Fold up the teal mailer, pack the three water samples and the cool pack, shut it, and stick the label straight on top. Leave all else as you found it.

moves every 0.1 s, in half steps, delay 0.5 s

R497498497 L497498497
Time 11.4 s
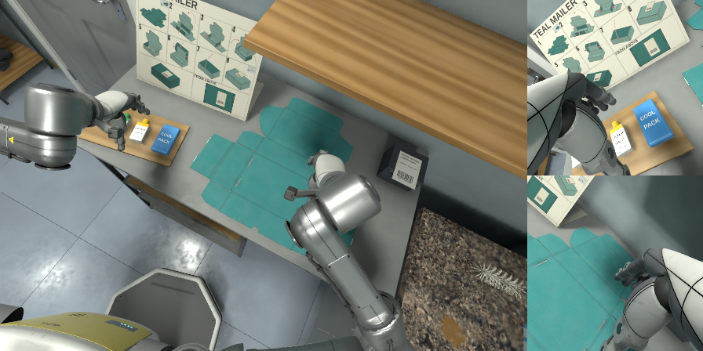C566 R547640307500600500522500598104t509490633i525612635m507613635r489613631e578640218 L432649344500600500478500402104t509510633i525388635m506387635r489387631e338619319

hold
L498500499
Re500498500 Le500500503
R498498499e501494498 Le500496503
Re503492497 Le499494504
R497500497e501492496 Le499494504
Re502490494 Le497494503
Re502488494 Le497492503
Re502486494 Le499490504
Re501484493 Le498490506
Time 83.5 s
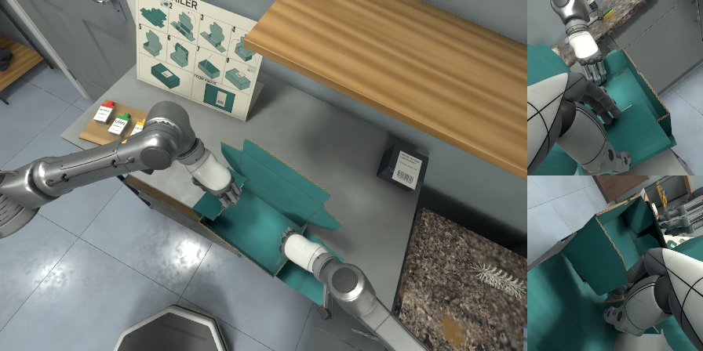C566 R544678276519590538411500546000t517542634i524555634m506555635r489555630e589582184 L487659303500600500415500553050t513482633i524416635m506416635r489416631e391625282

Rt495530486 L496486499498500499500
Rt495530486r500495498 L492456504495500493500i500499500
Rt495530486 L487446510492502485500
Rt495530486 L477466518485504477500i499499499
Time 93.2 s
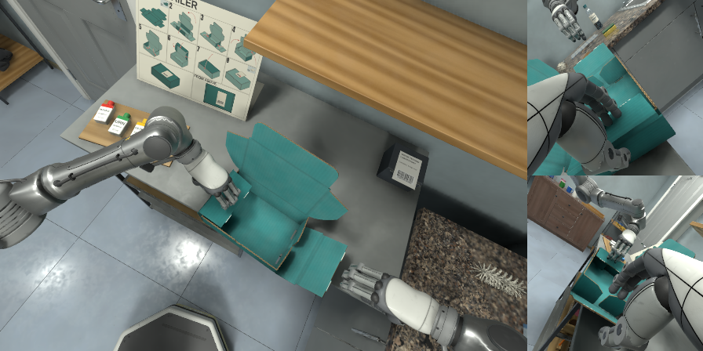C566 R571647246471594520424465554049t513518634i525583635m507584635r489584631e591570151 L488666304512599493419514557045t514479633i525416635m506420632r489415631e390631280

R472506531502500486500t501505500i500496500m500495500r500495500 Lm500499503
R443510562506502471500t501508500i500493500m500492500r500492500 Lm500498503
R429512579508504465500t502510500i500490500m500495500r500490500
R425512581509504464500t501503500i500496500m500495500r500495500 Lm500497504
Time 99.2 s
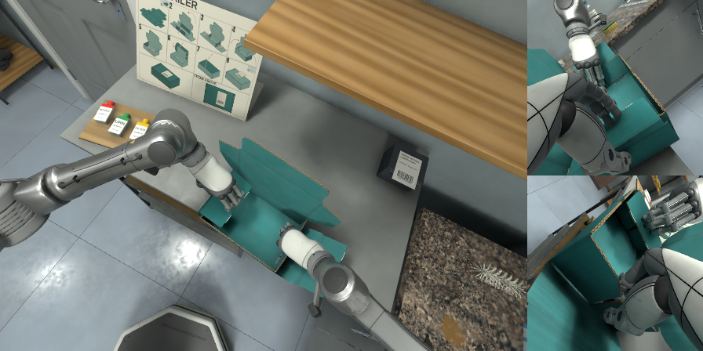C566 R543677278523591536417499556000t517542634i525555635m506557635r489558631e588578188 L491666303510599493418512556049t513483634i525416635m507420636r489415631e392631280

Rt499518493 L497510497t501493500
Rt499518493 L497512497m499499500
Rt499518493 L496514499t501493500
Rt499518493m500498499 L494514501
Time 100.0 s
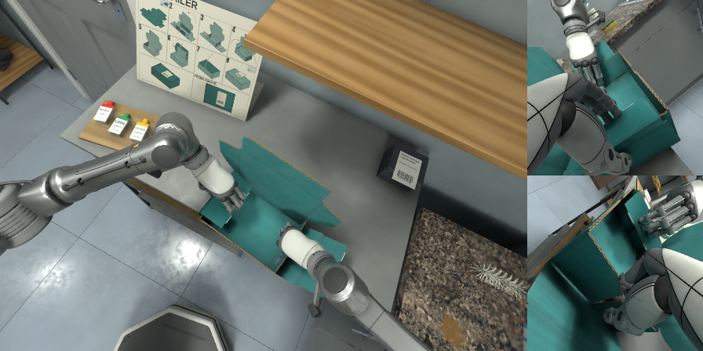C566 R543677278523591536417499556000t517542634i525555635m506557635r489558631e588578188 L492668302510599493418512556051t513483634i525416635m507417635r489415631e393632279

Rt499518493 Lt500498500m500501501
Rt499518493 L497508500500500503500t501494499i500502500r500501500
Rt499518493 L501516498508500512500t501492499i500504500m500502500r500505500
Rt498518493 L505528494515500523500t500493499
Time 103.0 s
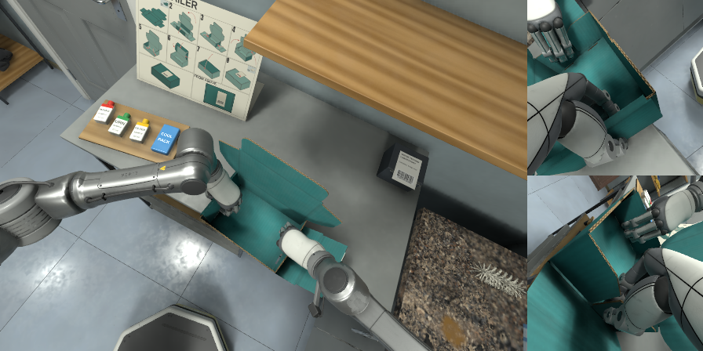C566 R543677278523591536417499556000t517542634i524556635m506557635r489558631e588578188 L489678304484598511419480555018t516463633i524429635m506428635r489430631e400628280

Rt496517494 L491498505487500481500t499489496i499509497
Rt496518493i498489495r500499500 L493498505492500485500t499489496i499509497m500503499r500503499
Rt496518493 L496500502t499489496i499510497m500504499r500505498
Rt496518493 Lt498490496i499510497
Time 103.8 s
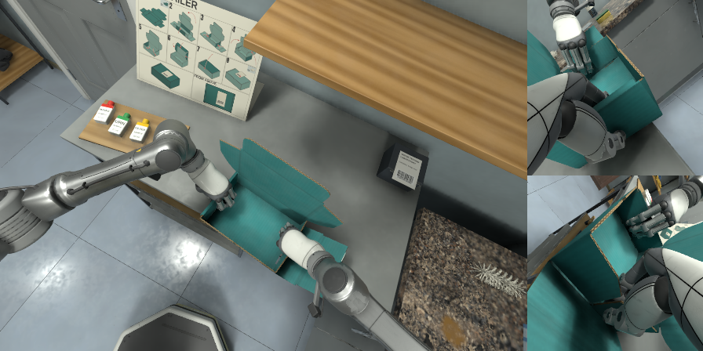C566 R543677278523590535417500556000t517542634i524555635m506557635r489557631e587578188 L487678305509599495418510556005t518455631i525434634m506433633r489433631e392635278

R500508497t498508498i499495498m500499500r500499500 Lt498483493i499513495m500505498r500505498
R500504497t500501500i500501500m500501500r500501500 Lt498482493i498514495m500506498
R500502497t500499500 Lt498480491i498515494m500507497r500506498
Ri500501500m500501500r500501500 Lt498479491i498516494
R498478496t500499500m500501500r500501500 Lt498478490m500507497
R494444492t500499500i500501500m500502500r500502500 Lt498477490i498517494m499508497
R487422487t499495500i500506500m500506500r500506500 Lt498477489r500506498
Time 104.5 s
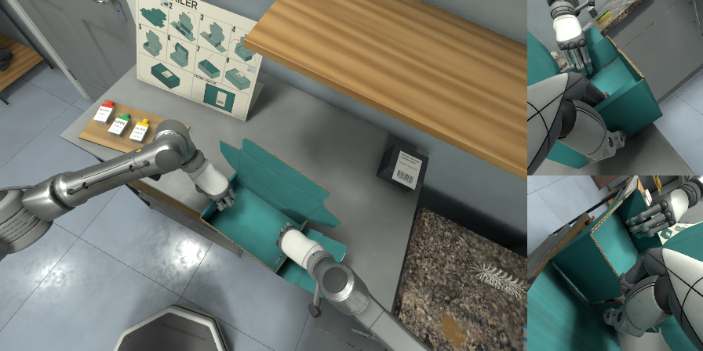C566 R543677278523590535417500555000t517541634i524555635m506557635r488557631e587578189 L487678305509599495418510556004t518455631i525435634m506434634r489434631e392636278

R489416485t499491500i500511500m500510500r500510500 Lt498477489
R473434488499510507500t498488500i501514500m500512500r500513500 Lt498477489
R448464491497526519500i501512500m500510500r500511500 Lt498477489r500506498
R434486492495538525500 Lt498477489
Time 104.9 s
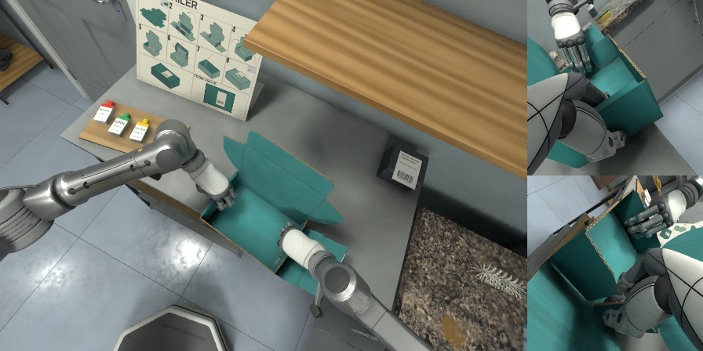C566 R543674278523591535417500556003t517539634i524557635m506559635r488559631e587577188 L488678306508599495418510556004t518455632i525436634m507435634r489435631e391636278

R428490492497540526500t500499500 Lt498477489
R427490491498538527500 Lt498477489
R428488490498538527500 Lt497477489
R428490490500540526500 Lt497477489
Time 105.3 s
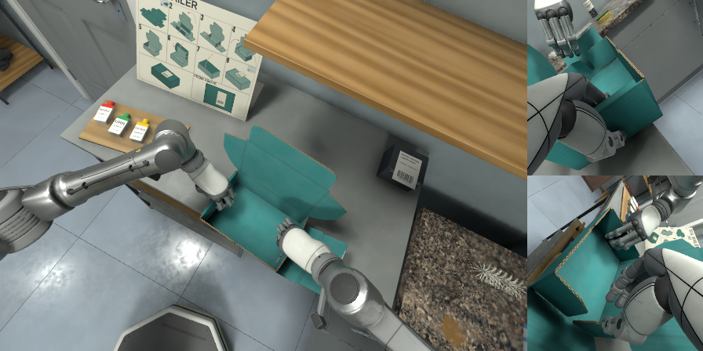C566 R540660275522591535419498558021t515531634i524567635m506568635r488569631e585562185 L487678305509599494417510556003t518455632i526436635m506435634r489435631e391636278

R427492494501540524500 Lt497477489m500508496
R425494500503542521500 Lt497477489
R425494506505544519500 Lt497477489
R427496512507544514500 Lt497477489
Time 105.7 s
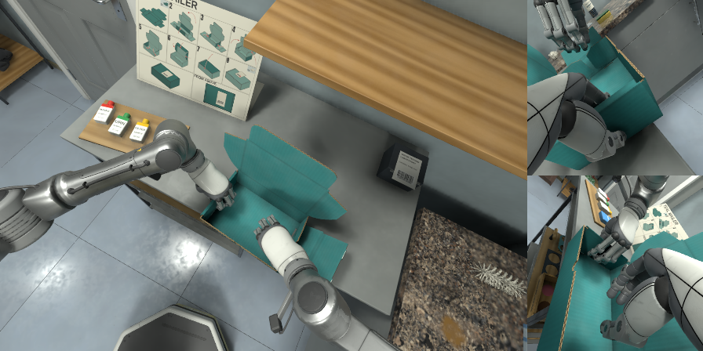C566 R523658274511596526444484581032t515527634i525574635m506574635r488575631e583561190 L488678305509599494417510556003t518455632i526436635m506435634r489436631e391636278

R429500517509544510500 Lt496477489
R431502523512546505500e418538611 Lt496477489
R433504530513546500500e397534615 Lt496477489
R433504533513546497500e388536607 Lt496477489
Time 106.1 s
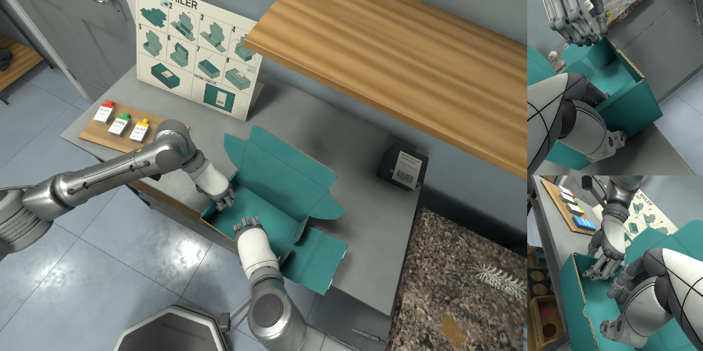C566 R507656273502597525476476594031t515527634i525574635m506574635r488575631e580567199 L488678305509599495417510556003t518455632i526436635m506436634r489436631e391636278

R438508534511546496500e384538593 Lt496477489
R447510529511542496500e389532574 Lt496477489
R461510525508536496500e410526552 Lt495478489i496517493
R478514521505532497500 Lt495478490
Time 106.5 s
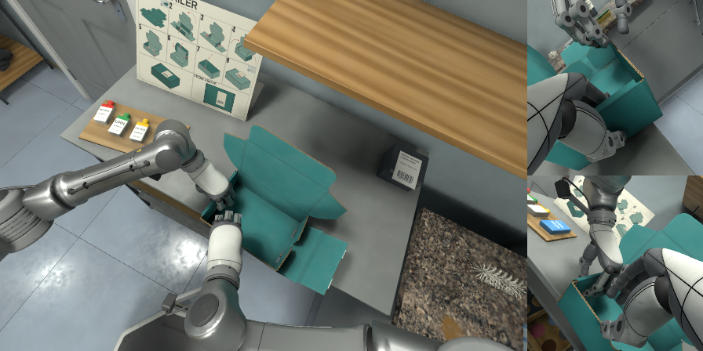C566 R493657278504595530510469595031t515527634i525575635m506574635r488575631e568575220 L488678305509599495417510555003t518455632i526436635m506436634r489436631e391636278

R492522516505530497500 Lt495478490
R498518512504522498500 Lt495478490
R501508506501510498500 Lt495478490
Lt494478490
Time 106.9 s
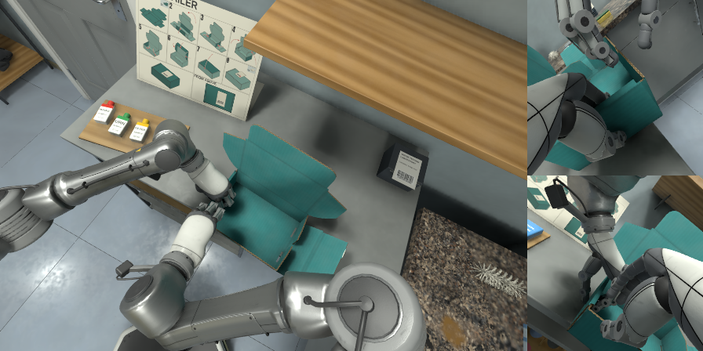C566 R482659285516593534540463584031t515527634i525575635m506574635r488575631e545582240 L487678306509599494417510555003t518455632i526436635m506436634r489436631e391636278

Lt494478490
Lt494478490
R500498497 Lt494478490
Lt493478490
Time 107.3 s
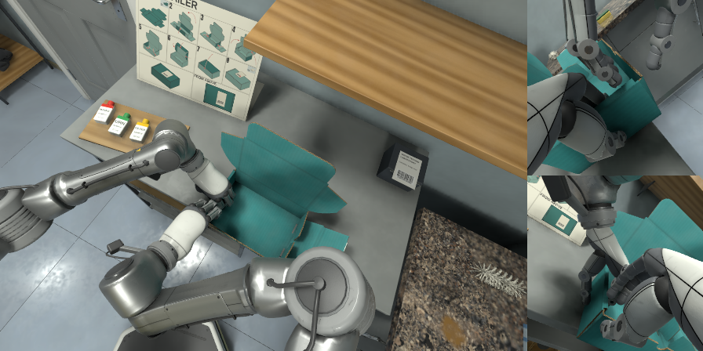C566 R480663289523592532554460574031t515527634i525575635m506574635r488575631e534589245 L487678306509599494417510556003t518455632i524436635m506436634r489437631e391636278

R499498494 Lt493478490
Lt493478490
Lt493478490
Lt493478490
Lt492478490m500508496
Lt491480491i499516493m500507496
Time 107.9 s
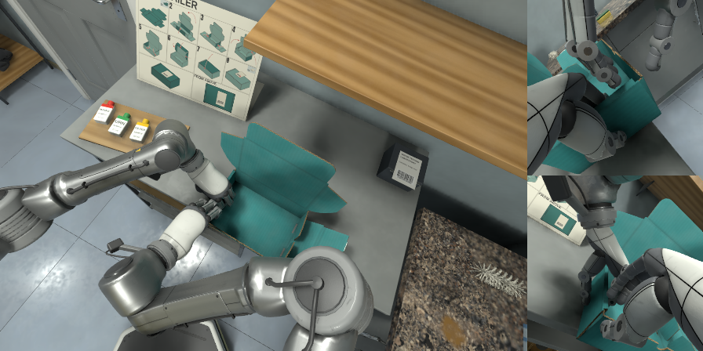C566 R481662289524592532554460574031t515527634i525575635m506574635r488575631e534589246 L487678305509599494417510555003t518455632i524436635m506436634r489437631e391636278

Lt491483493i499514495m500506497
Lt492485494i499513495m500505497r500503499
Lt492487495i499511496
Lt493487495m500504498
Lt493488495i499510496
Lt493488495
Lt493488495i499509496
Lt493489496i499509497
Lt493489496i499508497m500503498
L501496496t493489496
Lt493489496
Lt493489496
Lt493489496
Ri500501500 Lt493489496r500502499
R503502497500494500500t501504500i500497500m500497500r500497500 Lt493489496
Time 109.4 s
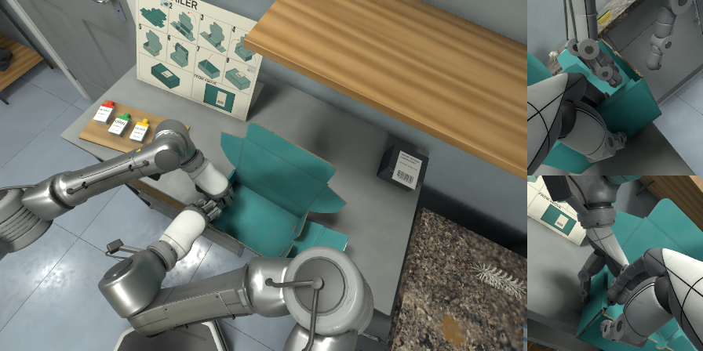C566 R480662288524592532554460574031t515527634i525575635m506574635r488575631e534590245 L487678305509599495417510555004t518457632i525436635m506436633r489437631e391636278

R507510498500486500500i500496500m500495500r500496500 Lt493489496
R508514499500486500500t501504500r500496500 Lt493489496
R506512502t500503500i500496500m500495500r500496500 Lt493489496
R503508503t500503500i500496500m500496500r500496500 Lt493489496
R503508503t500503500r500496500 Lt493488496m500503499
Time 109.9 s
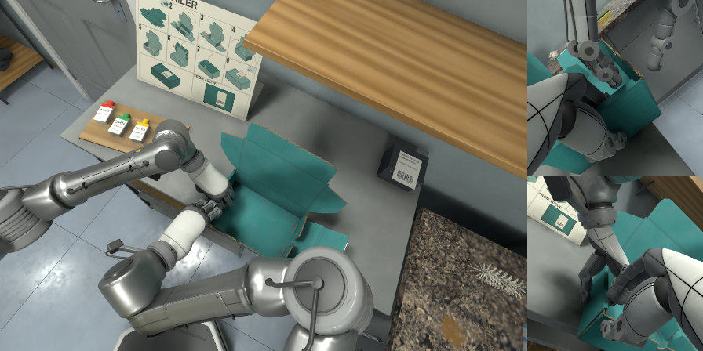C566 R480662288524592532554460574032t515527634i525575635m506574635r488575631e534590245 L487678305509599495417510555005t518457632i525436635m506436633r489437631e391636278

Rt500503500i500496500 Lt493488495
Rt500507498i500497499m500498499r500495500 Lt493488495
R503512500t501517494i499492497m500496498 Lt493488495
R503518500t502523492i499488496m500494498e499504502 Lt493488496
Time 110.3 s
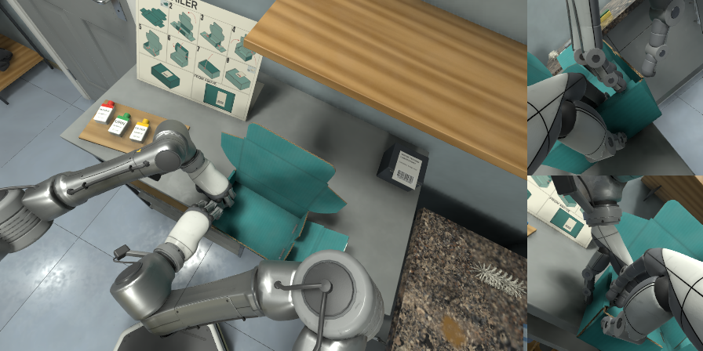C566 R482664289521591535548459578021t515532634i525570635m506568635r488570631e536589244 L488678305509599495417510555005t517457632i525436635m506436633r489437631e391636277

R501522498t501517494i499490497m500496498 Lt493488496
R500526497t499505499i499492499m500499500r500503500 Lt493488495
R503530500t498498501i499494499m500502501r500499500 Lt493487495
R503534500t498492503i500497500m500504502 Lt493487495
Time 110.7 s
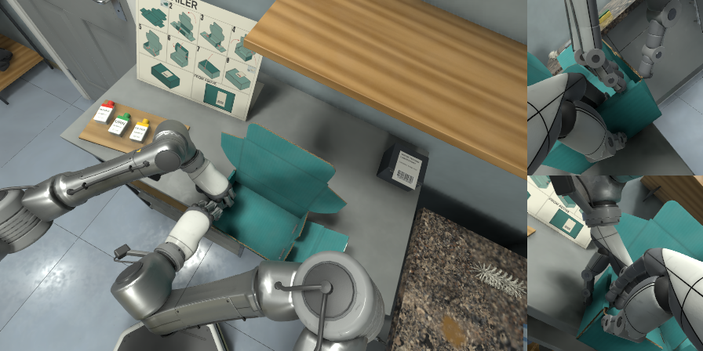C566 R482664289521591535548459578016t516534634i525568635m506565635r488565631e537589244 L488678305509599495417510555005t517457632i525436635m507436633r489437631e391636277

R503536500t498491503 Lt493487495m500503499
Rt498493503i500495500r500504500 Lt493487495
Rt499498501 Lt493487495
Rt499502500i500494500m500499500 Lt493487495
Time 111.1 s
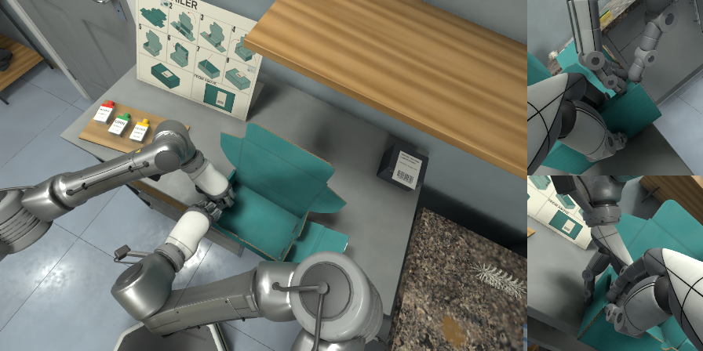C566 R482665289522590537548457577001t518548630i525569635m506561633r488564631e536589244 L487678305509599495417510555005t517457633i525436635m507436633r489437630e392636278

Rt500503499i500493500 Lt493487495
Rt500503499 Lt493487495
Rt500504498i499492499 Lt493487495r500501500
Rt499501499i499493499 Lt494477489i498514495m500506497r500503499
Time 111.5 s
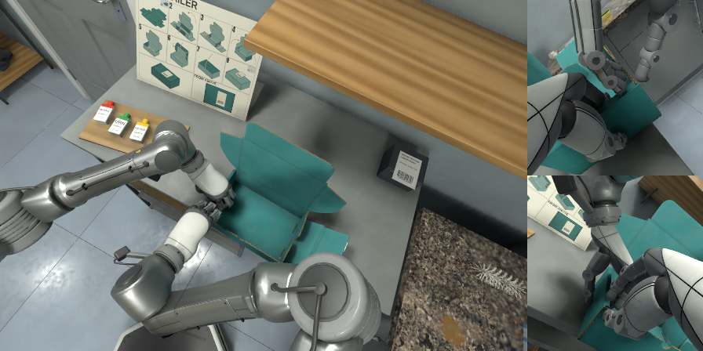C566 R481665289522590538548456576011t517540633i525570634m506564635r488564631e536590245 L487678305509599495417510555005t517458633i525436634m507437633r489437630e392636278

Rt498494501i500497500m500504500r500503500 Lt494473487i498516494m500507496
Rt498488503i501501501m500508501r500505500 Lt494473487r500504499
Rt498487503i501502501m500508501 Lt494473487m499507497
Lt494473487
R506532502i501501502 Lt494473487
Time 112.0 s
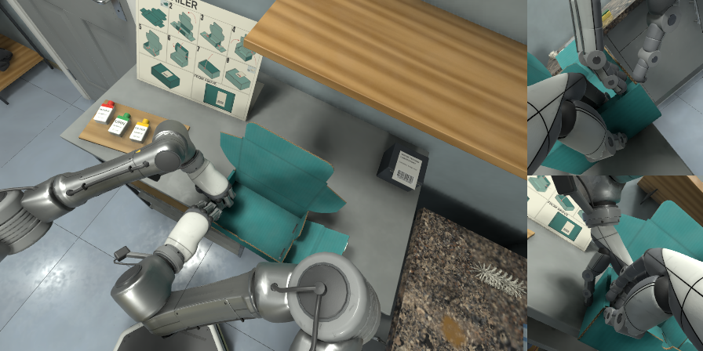C566 R481665289522590538548456576007t518544632i524570634m506563634r488567631e536590245 L487678305509599495417510555005t517457633i525436634m507437633r489437631e392636278

R504520501t500499500i501501502 Lt494473487r500504498
R503504500 Lt494473487
R501486496493494502500i501501502e515478494 Lt494473487
R502468486494484501500e526460488 Lt494473487m500507497
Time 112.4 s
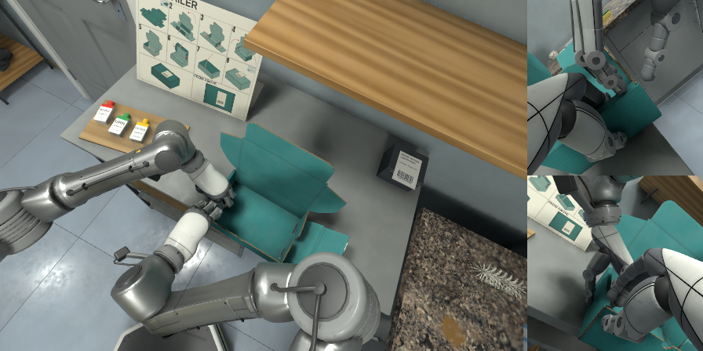C566 R481665289522590538547456576023t515532634i524571634m506571635r488571631e536590245 L487678305509599495417510555004t517457633i526437635m507437633r489438631e392636278

R514460477494472501500e549448473 Lt494473487
R529470472493464502500i499499499e575446456 L499496494500500500500t493473487
R544480472490458502500e594450437 Lt493473487
R553488471487456503500e605454421 Lt493473487
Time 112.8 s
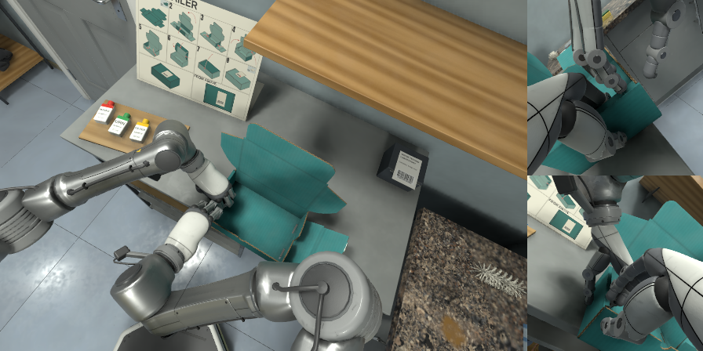C566 R482665289522591536547458577025t515530634i525571635m506572636r488572631e536590244 L488678305509599495417510555004t517457633i526437635m506437633r489438630e392636278

R558490470487454503500e604458407 Lt493473487
R558490470489454501500e597464399 Lt493473487r500503499
R560490475488454498500e588466394 Lt493473487
R561490480490454497500e573468397 Lt493473487
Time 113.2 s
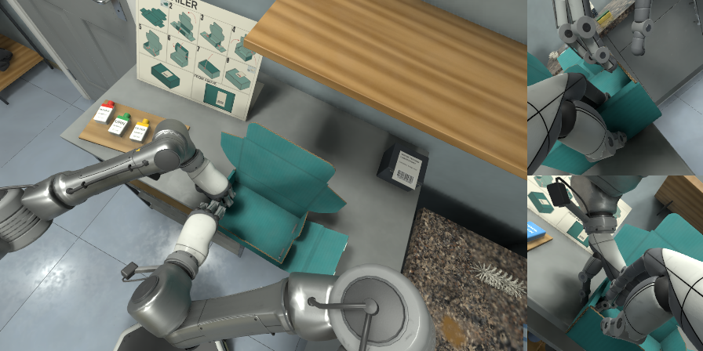C566 R485658285513592536529462588026t515530634i525572636m506572636r488572631e546580239 L487678305509599494417510556004t517457633i526437635m507437633r489438630e391636278

R567490488491454492500e556470404 Lt493473487
R570492493493454486500e543474416 Lt493473487
R574496502496456483500e528478435 Lt492473487
R575496507498458480500e517482452 Lt492473487
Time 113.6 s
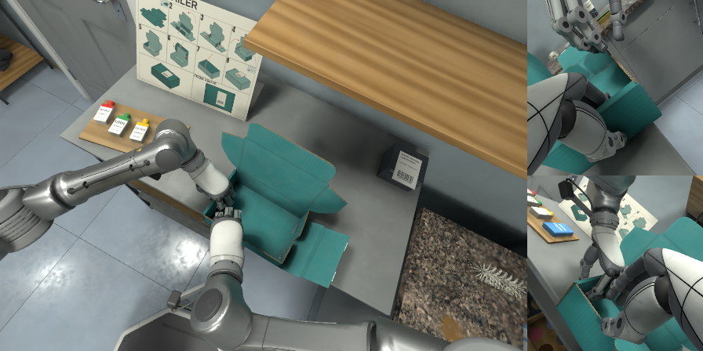C566 R497656279502595530497470595026t515530634i525571635m506572636r488572631e567571220 L488678305509599494417510555004t517457633i526437635m507437633r489438630e392635278

R576496511501458477500e512488463 Lt492473487
R577496514502460476500 Lt492473487
R577500514500460474500 Lt492473487
R577502514500462474500 Lt492473487
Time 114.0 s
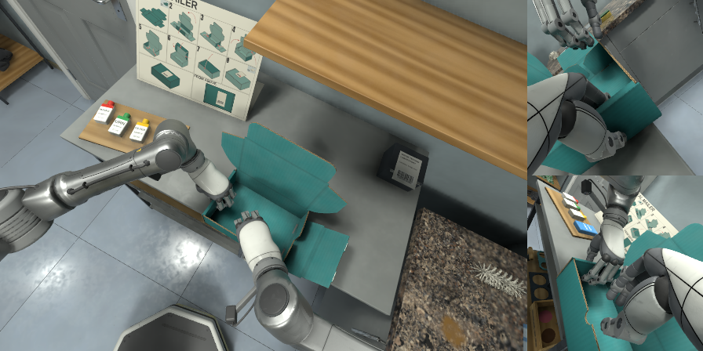C566 R511655276501597525462477590026t515530634i525571635m506572636r488572631e579564200 L488678305509599494417510555004t517457633i526437635m507437633r489438631e392635278

R571510515502464476500 Lt492473487
R565520512502466478500 Lt492473487
R548540508503476484500 Lt492473487
R520560504502488491500 Lt491473487
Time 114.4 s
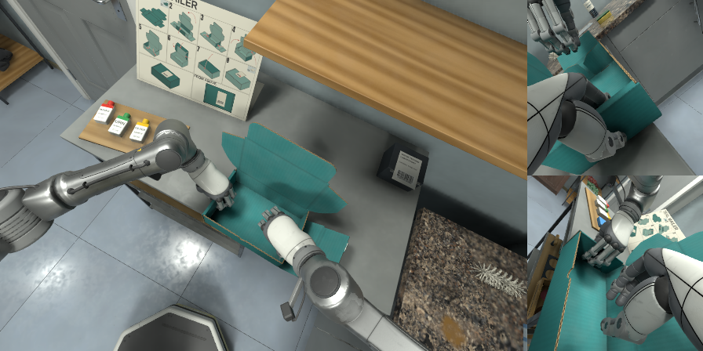C566 R529655279510596527433486573026t515530634i525571635m506572636r488572631e583560190 L488678305509599494417510555004t517457633i526437635m507437633r489438631e392635278

R503560500 Lt491473487r501504499
R498546499 Lt491473487
R496536499500502500500 Lt491473487
R494534498 Lt491473487
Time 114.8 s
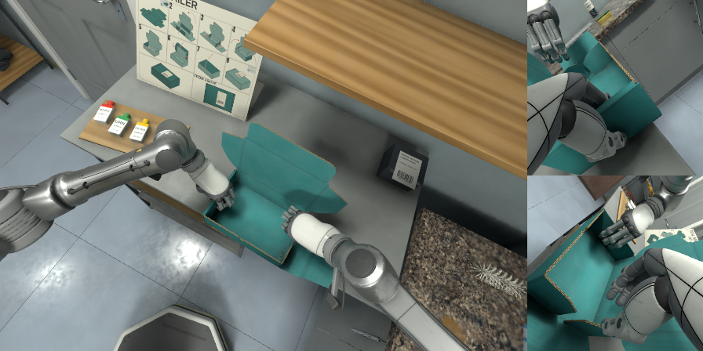C566 R543657282517593532416497554026t515530634i525571635m506572636r488572631e585563187 L488678305509599494417510555004t517457633i526437635m507437633r489438631e392635278

R497524497 Lt491473487
Lt491473487
Lt491473487
L497498497t491473487
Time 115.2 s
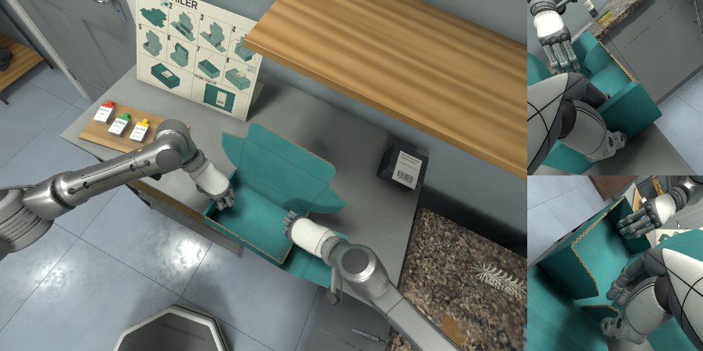C566 R547670283519593533413500550026t515530634i525571635m506572636r488572631e586573189 L488678305509599494417510555004t517457633i526437635m507437633r490438631e391635278

Lt491473487
Lt491473487
Lt491473487
R496498499 L496498499t491473487
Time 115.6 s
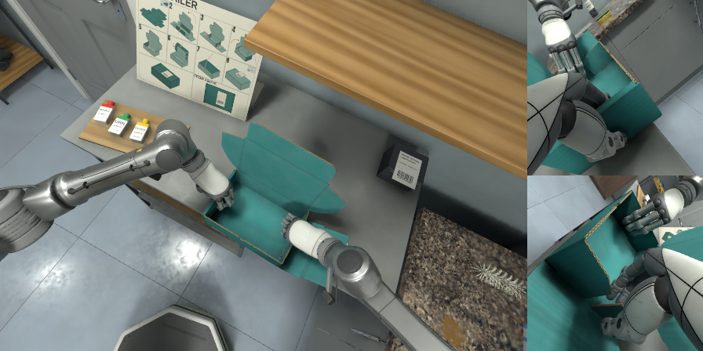C566 R546675283519593533413500550026t515530634i525571635m506572636r488572631e587578190 L488678305509599494417510555004t517457633i526437635m507437633r490438631e391635278

L494498501t491473487
Lt491473487
Lt491473487
Lt491473487
R497498500t500503500i500498500m500498500r500499500 Lt490476488i497515494
R497502500t501506500i500495500m500495500r500496500 Lt491479490i497513495m499506497r500503499
R498504499m500495500 Lt491481492i498511496m499505498
